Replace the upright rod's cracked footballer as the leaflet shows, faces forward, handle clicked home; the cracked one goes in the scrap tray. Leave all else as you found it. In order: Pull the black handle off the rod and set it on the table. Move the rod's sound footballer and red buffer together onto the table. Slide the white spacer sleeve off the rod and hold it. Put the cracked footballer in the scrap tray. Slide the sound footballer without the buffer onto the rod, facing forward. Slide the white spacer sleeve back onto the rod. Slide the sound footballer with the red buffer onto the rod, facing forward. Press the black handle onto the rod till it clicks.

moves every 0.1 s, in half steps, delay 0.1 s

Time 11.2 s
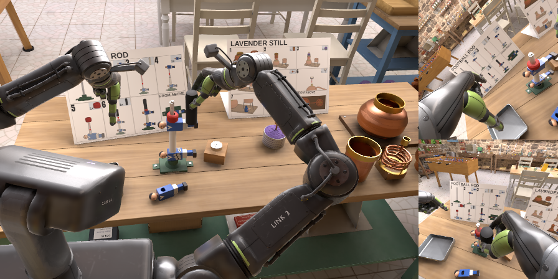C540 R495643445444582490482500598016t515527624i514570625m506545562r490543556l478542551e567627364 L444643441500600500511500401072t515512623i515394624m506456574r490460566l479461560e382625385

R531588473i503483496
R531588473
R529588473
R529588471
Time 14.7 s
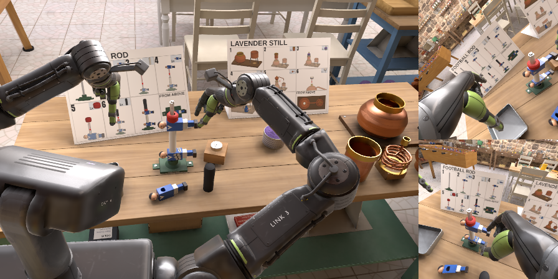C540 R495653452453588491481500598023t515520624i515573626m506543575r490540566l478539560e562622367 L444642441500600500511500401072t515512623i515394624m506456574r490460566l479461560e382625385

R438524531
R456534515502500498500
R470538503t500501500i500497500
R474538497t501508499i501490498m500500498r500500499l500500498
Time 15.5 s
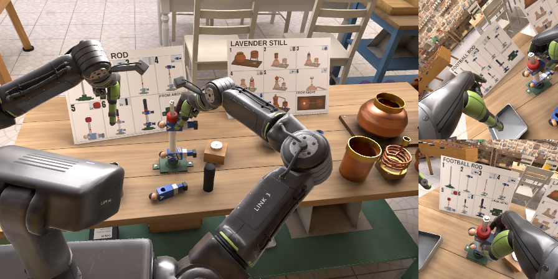C540 R482665457455589492482500598010t516529623i516566624m506543572r490540564l479539558e555620375 L444643441500600500511500401072t515512623i515394624m506456574r490460566l479461560e382625385

Rt500510498i501487497m500500497r500500497l501500497
Rt501515496i503481494m500500497r500500497l500500498
Ri503481494m500500497l500500498
Rt501517495i503478493m500500497r500500497l500500498
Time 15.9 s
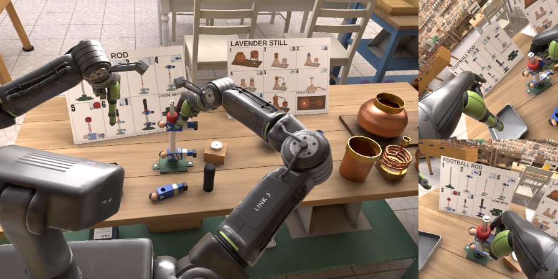C540 R482665457455589492482500598009t516531623i516565625m506543568r490540561l479539555e555620375 L444643441500600500511500401072t515512623i515394624m506456574r490460566l479461560e382625385

Rm500500497l500501498
Rm500500497r500501497l500501498
Rm500501498
R498482496
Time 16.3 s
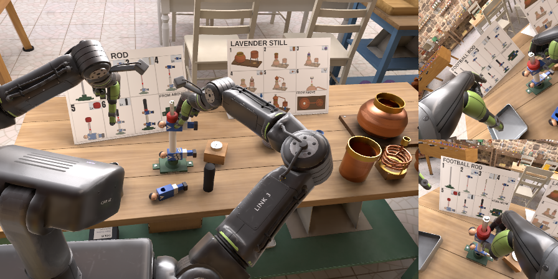C540 R482665457455589492482500598009t516531623i515565625m507544564r490540557l479540552e555620375 L444643441500600500511500401072t515512623i515394624m506456574r490460566l479461560e382625385

R498454496m500501499r499501499l500501499
R498422498
R498404498
R498398496r500502499l500501499
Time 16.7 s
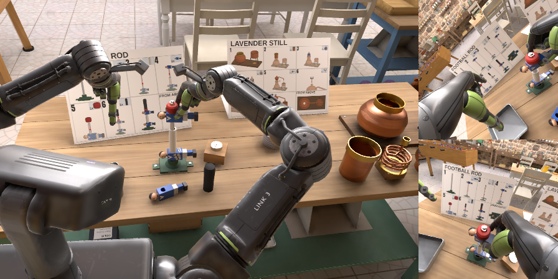C540 R482651457455589492482500598009t515530623i515565625m507545563r490541557l478541551e553616374 L444643441500600500511500401072t515512623i515394624m506456574r490460566l479461560e382625385

R500398496
R517408494
R545422489
R568462485500498500500
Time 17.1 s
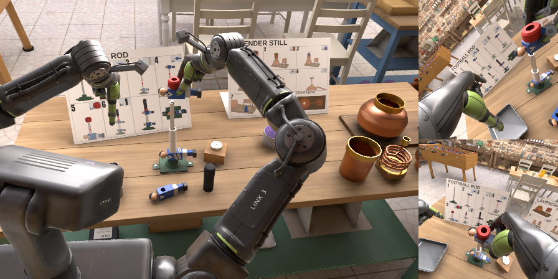C540 R487631456455589492482500598010t515530624i515564625m507545563r490543556l478542551e550611372 L444642441500600500511500401072t515512623i515394624m506456574r490460566l479461560e382625385

R578514484
R576556486500498500500
R568576487500496500500
R560586486
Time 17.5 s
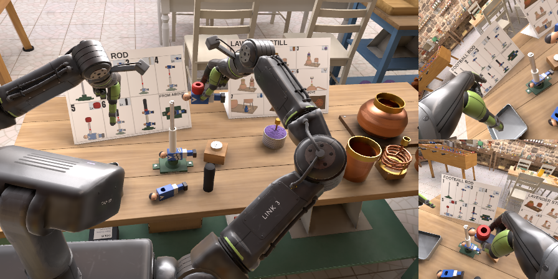C540 R504641453455589491480500598010t515530624i515564625m507545563r490543556l478542550e561620366 L445643441500600500511500401072t515512623i515394624m506456574r490460566l479461560e382625385

R558586486500498498500
R558584484
R560586485500498500500e536558480
R560586486500496500500e532560479
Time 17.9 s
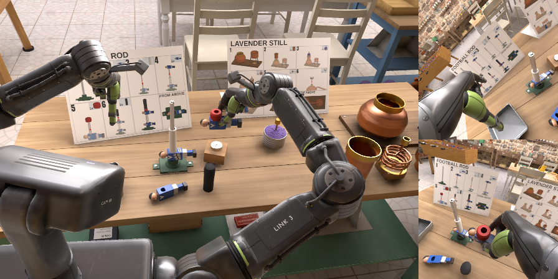C540 R517661451456589490478500598010t515530624i515564625m507545563r490543556l478542550e571632361 L444643441500600500511500401072t515512623i515394624m506456574r490460566l479461560e382625385

R562586487
R560584486500498500500
R560584486500498500500
R558584486500496500500e512524485
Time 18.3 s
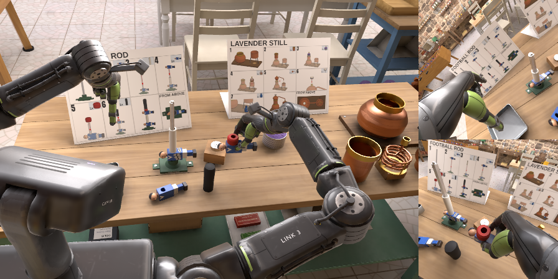C540 R532680449456589489476500597010t515530624i515564625m507545563r490543556l478542550e576642356 L444642441500600500511500401072t515512623i515394624m506456574r490460566l479461560e382625385

R554582488e507514489
R541576490
R523570492500500498500
R509554495
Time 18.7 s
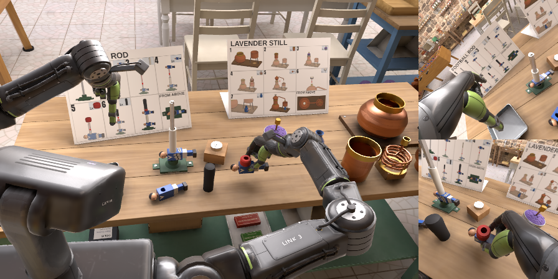C540 R541698447456589489475500597010t515530624i515564625m507545563r490543556l478542550e577646354 L444643441500600500511500401072t515512623i515394624m506456574r490460566l479461560e382625385

R500538498e497502508
R498520498e497498508
R498504498e497496506
Re500502504
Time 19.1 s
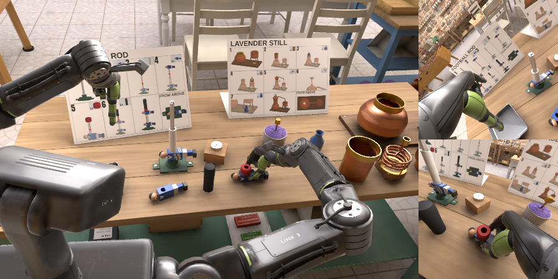C540 R541704447456589489475499597010t515530623i515564625m507545563r490543556l478542550e577646355 L444643441500600500511500401072t515512623i515394624m506456574r490460566l479461560e382625385

hold
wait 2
R498496498
hold
hold
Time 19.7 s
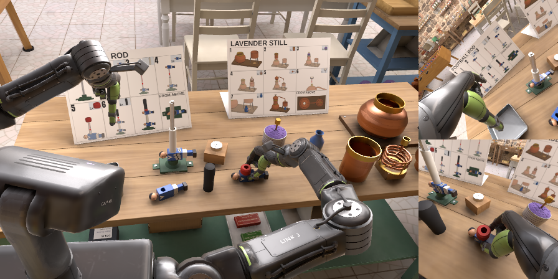C540 R541704447456589489475500597010t515530624i515564625m507545563r490543556l478542550e577646355 L444643441500600500511500401072t515512623i515394624m506456574r490460566l479461560e382625385

hold
R498496498
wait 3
Rt501513496i502486495
Rt501504499i501496499
Rt500499500i500501500
Rt500497500i500503500
Rt500496500i500503500
hold
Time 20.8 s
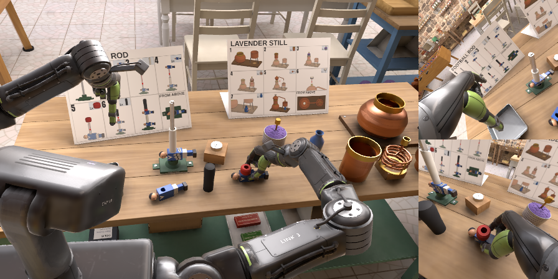C540 R541704447456589489475500597014t515527624i515567625m507545563r490543556l478542550e577646355 L444642441500600500511500401072t515512623i515394624m506456574r490460566l479461560e382625385

Ri500502500m500499503r500499502l500499502
R498498498m500500506r500499504l500499503
R502492498t500494500i500506500m500500506r500497505l501498506
R512472499m500500506r500499506l501499503
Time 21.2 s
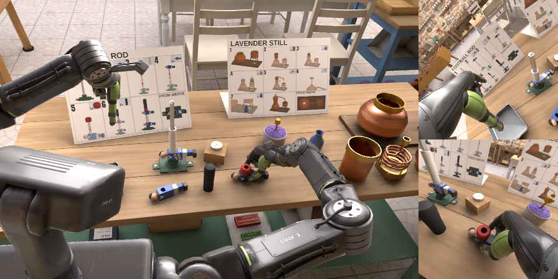C540 R541704447456589489475500597017t515525624i515570625m507544568r490542559l478541553e577646355 L444643441500600500511500401072t515512623i515394624m506456574r490460566l479461560e382625385

R518450504t500497501i500502500m500499505
R499430508500500502500r500501503l500500502
R471424511500502504500m500500502r500500502
R438434515497502506500r500500502
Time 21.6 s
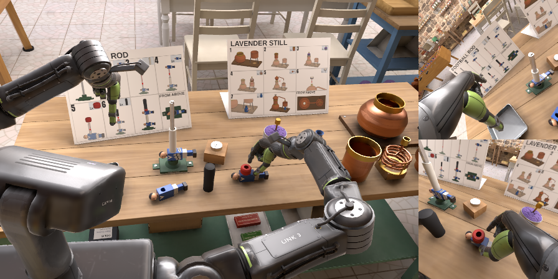C540 R542692449455589489475499597023t515520624i515573625m507543573r490541564l478540557e576643356 L445642441500600500511500401072t515512623i515394624m506456574r490460566l479461560e382625385

R412452514497502506500l500500502
R402464515499504506500
R402468515499504506500r500499501l501500501
R402468515499504508500
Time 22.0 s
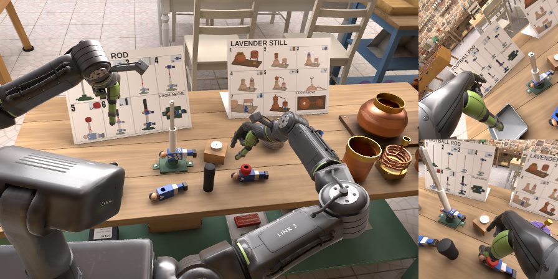C540 R523682452451586489478500597023t515520625i515573625m507543574r490541566l478540559e572635361 L444643441500600500511500401072t515512623i515394624m506456574r490460566l479461560e382625385

R400470515499504508500l501499501
R400470515499504506500
R404472514499504506500
R410480510499504506500
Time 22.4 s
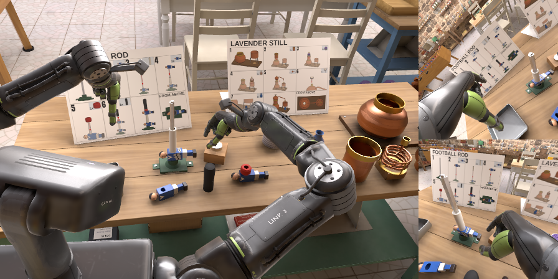C540 R501676456447584489480500598023t515520625i515573625m507543574r490540567l479539560e564627369 L444643441500600500511500401072t515512623i515394624m506456574r490460566l479461560e382625385

R421490505500502504500
R436498499
R446506496502500502500t500504500i500496500
R454512493t500505499i500497500r500500499l500500499
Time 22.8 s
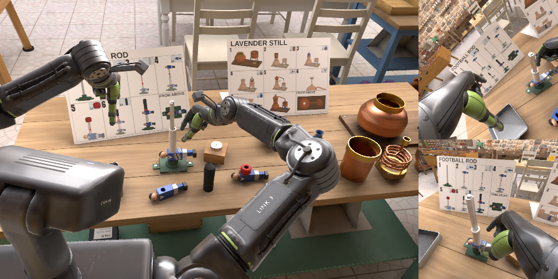C540 R485675457444582489481500598023t515521625i515573625m507543574r490540567l479539560e557623374 L444643441500600500511500401072t515512623i515394624m506456574r490460566l479461560e382625385

R463514492t500503500i500497500
R479508494t500505499i500496499
Rt500499500i499500500
Rt500504499i500496499m500500499r500501499
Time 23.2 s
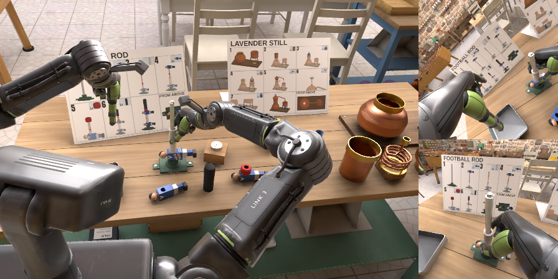C540 R479678456444582490481500598015t515526624i515568625m507543574r490540566l479539559e554621376 L444643441500600500511500401072t515512623i515394624m506456574r490460566l479461560e382625385

Rt500503501i500497501m499500500r500501500l500500501
hold
Rt500503500i500503500m500500501r500500501
Rt500505500i500503500
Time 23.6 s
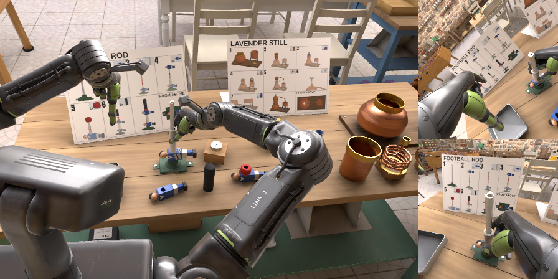C540 R479678456444582490481500598011t515529625i515567626m506543574r490541566l479539560e554621376 L444643441500600500511500401072t515512623i515394624m506456574r490460566l479461560e382625385

Rt500505500
Rt500504500
Rt500505500
hold
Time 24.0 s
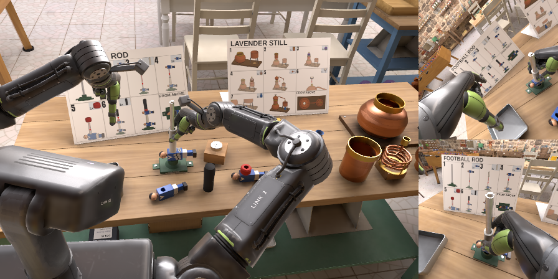C540 R479678456444582490481500598007t516534625i515570626m506543574r490540566l479539560e554621376 L444643441500600500511500401072t515512623i515394624m506456574r490460566l479461560e382625385

Rt500505500
Rt499503499i500495499r500500499l500500499
Rt500507497i501491498m500500498r500500498l500501498
Rt501511495i502487497m500500497r500500497l501500497
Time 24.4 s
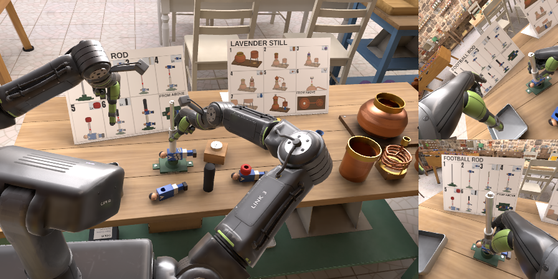C540 R479678456444582490481500598004t515537625i515568625m506543574r490540566l478539559e554621376 L444642441500600500511500401072t515512623i515394624m506456574r490460566l479461560e382625385

Rt501510496i501490497m500500497r500500497l501501497
Ri501491498m500500497r500500497
Rt501511497m500500497r500500497l501500498
Ri501491498m500500497r500500497l500500498
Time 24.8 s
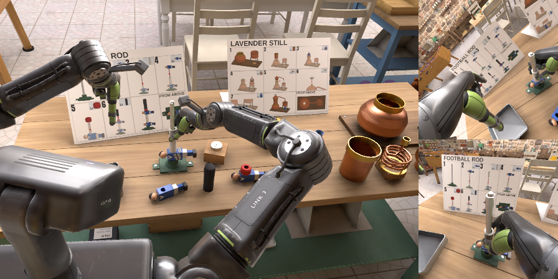C540 R479678456444582490481500598003t516537624i516566625m507543570r490540562l479540556e554621376 L444643441500600500511500401072t515512623i515394624m506456574r490460566l479461560e382625385

Rm500500497r500500497l500500498
Rt501511496i501490497m500500497r500500497l500500498
Rm500500497l500501498
R498496500t501512496m500500497r500501498l500501498
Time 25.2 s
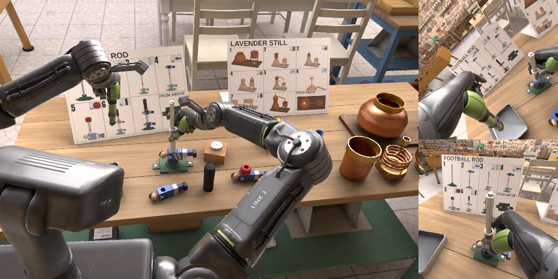C540 R479678456444582490481500598003t516537624i515566625m507544566r490540558l479540553e554621376 L444643441500600500511500401072t515512623i515394624m506456574r490460566l479461560e382625385

Rm500501498
R500496500
Rm500501499r499501499l500501499
hold
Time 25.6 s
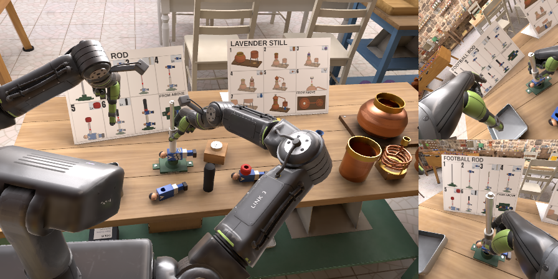C540 R479678456444582490481500598003t516537624i515565625m507545563r490542557l478541551e554621376 L444642441500600500511500401072t515512623i515394624m506456574r490460566l479461560e382625385

hold
R500478500r500502499
R500452500500502500500 Lt500499500i500501500
R500426500 L506510501500500496500t500488502i500511502
R500408500500500500500 L517528506501498488500t500487501i500513501
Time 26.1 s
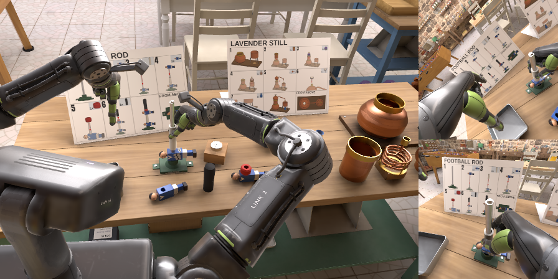C540 R479672456444582490482500598004t516537624i515565625m507545563r490543556l478542551e554618374 L445643441500600500511500401070t515511623i515396624m506456574r490460566l479461560e382625385

R500402500e497484490 L529548513502498480500t500486501i500515501
R500400500 L538564520503498476500t500489500i500512500
R500402500e492486497 L544572521505496472500t500489500i500512500
R500400500e488488501 L546574521505496470500t500488500i500512500
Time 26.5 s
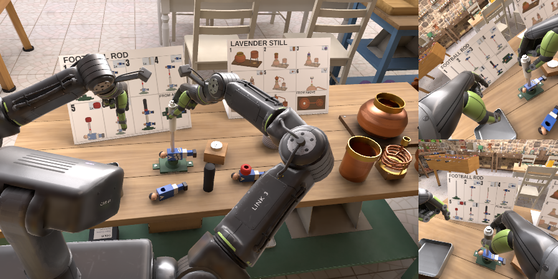C540 R479651456444582490482500598004t516536624i515565625m507545563r490543556l478542551e553615373 L453655445516599502513500401043t515493625i515415625m506456574r490460566l479461560e382636389

R502400498e484484502 L544574521505496470500t500489500i500505500
R500400498e479486506 L544574521505496472500i500505500
R512408501e481488508 L544572519505496472500t500498499i500506499r500500499
R532424504 L544572519503498470500t501485497i502521496m500500497r500500497l500499498
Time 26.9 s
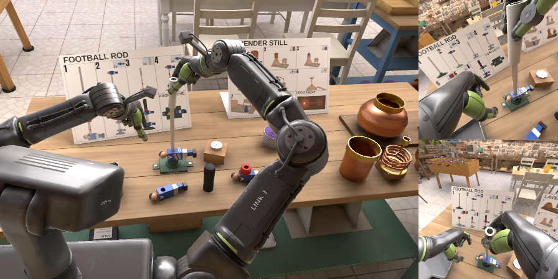C540 R479630456443582490482500598003t516537624i515566625m507545563r490543556l478542551e549611373 L464671450536593506516501401026t515481625i515424625m506456574r490460566l479461560e382650391

R558452506 L538562516503498474500t500495499i500506499m500500499r500500499l500499500
R583486511 L527546513504496482500t501484497i501511497m500500498r500499498l500499498
R597506515 L517526508503498488500t499507501i498489502m500500502r500500501l500500501
R599510515 L508510501
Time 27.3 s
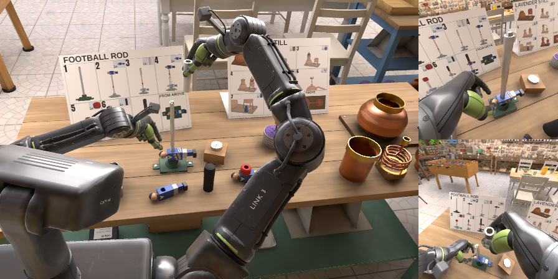C540 R494623459444582490482500598003t516537624i515566625m507545563r490543556l478542551e551614373 L472684455551586509518500402007t516469622i516438623m506457572r490459564l479460558e384661392

R585508511 Li499490502
R566506507 L496498498t500504501r500500501
R540502504
R514500500
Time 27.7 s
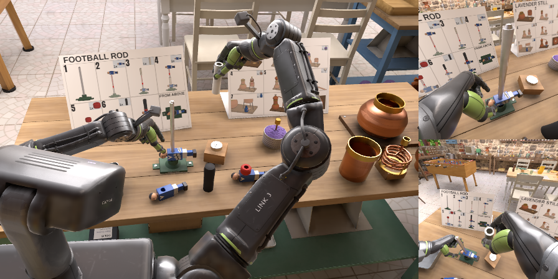C540 R512625462443582490482500598003t516537624i515566625m507545563r490543556l478542551e553617374 L473685455552585510518500402024t515480624i515427625m506457574r490460566l479461559e383661392

R500498498
hold
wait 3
R496496496
hold
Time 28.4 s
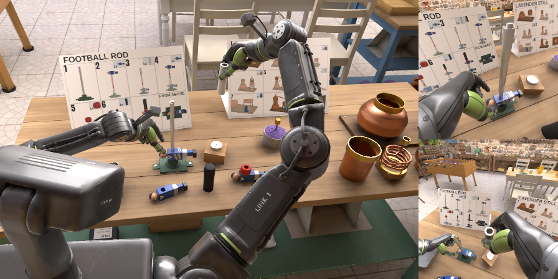C540 R513625463444582490482500598003t516537624i515566625m507545563r490543556l478542551e553617374 L473685455552585509518500402024t515480625i515427625m506457574r490460566l479461559e383661392

hold
L500498498
L512510503
L523522507
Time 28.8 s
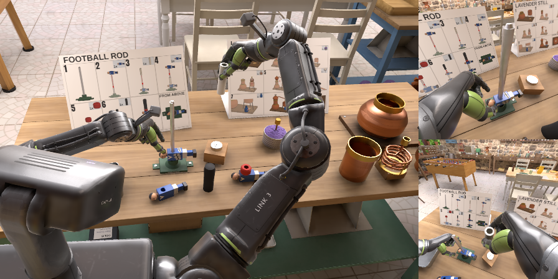C540 R513625462444582490482500598003t516537624i515566625m507545563r490543556l478542551e553617374 L474686455552585510518500402024t515480625i515427625m506457574r490460566l479461559e385662392

L525528507e530508503
L521528506t500496500i500504500e526506503
L518526504t500492499i500505499m500500499r500500499
L514522502t500497500i500503500m500500501r500499500
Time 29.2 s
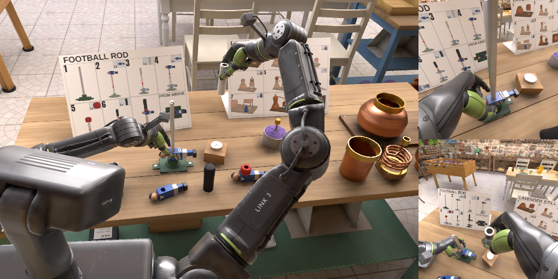C540 R513625462444582490482500598003t516537624i515566625m507545563r490543556l478542551e553617375 L479692457552585509518500402018t515476624i515430625m506457574r490460566l479461559e390664392

L506512499t501492499i501507499m500500499r500500499l500500499
Lt500501500i500499500m500500501r500500501l501500500
Lt500502500i499499500
Lt500497501i499502501l500500501
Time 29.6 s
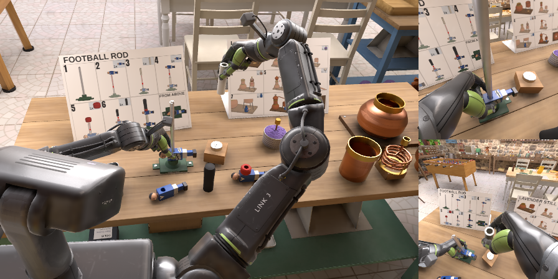C540 R513625462444582490482500598003t516537624i515566625m507545563r490543556l478542551e553617374 L480694457552585509518500402016t515474624i516431625m506457574r490460566l479461559e391665392

Lt500496500i500503500
Lt500495500i500505500
hold
Lt501492498i501508498m500500499r500500498l500500499
Lt501483495i502516495m500500497r500500497l501500497
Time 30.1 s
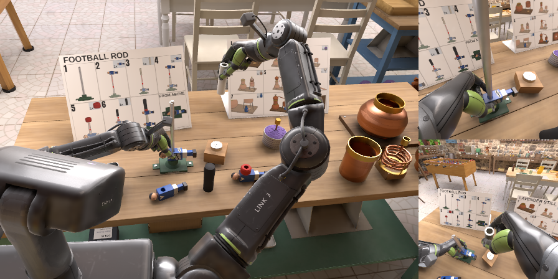C540 R513625462444582490482500598003t516537624i515566625m507545563r490543556l478542551e553617374 L480694457552585509518500402010t515471625i515434626m506457574r490460566l478461560e391665392

Lt502477492i503522492r500500497
Lm500500497r500500497l501499497
Lt502478492i504522492m500500497r500500497
Lm500500497r500500497l500500498
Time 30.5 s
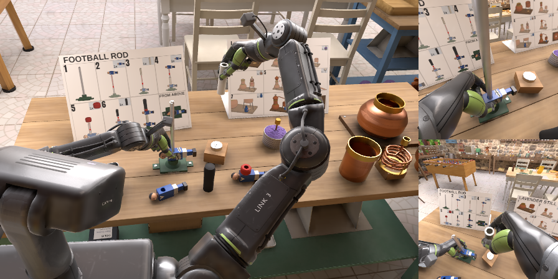C540 R513625462444582490482500598003t516537624i515566625m507545563r490543556l478542551e553617375 L480694457552585509518500402008t516469624i515435625m506456570r490460562l479460556e391665392

Lm500500497r500500497l500500498
hold
Lm500500497r500499497l500499498
hold
L498496500m500500497r500499498l500499498
hold
